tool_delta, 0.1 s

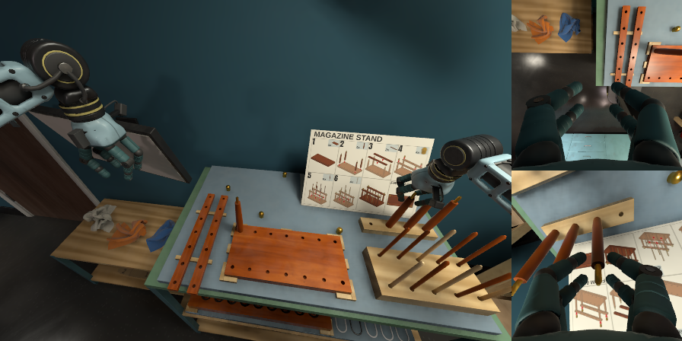R 480 447 392, 12 95 29, -92 0 39, 27, tips 19 -22 131, 19 22 131, -19 22 131, -19 -21 131. L -318 292 339, 0 100 0, 99 0 -13, 39, tips 19 27 131, 19 -27 131, -19 -27 131, -19 27 131. Base. Head 7 41. Camera 1418, 0 66 75, 100 0 0

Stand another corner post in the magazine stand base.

R499501500500500500498t500503500i500497500m500498500r500502500 L500500500500500500501t500501500i500500500m500500500r500500500 B500500500
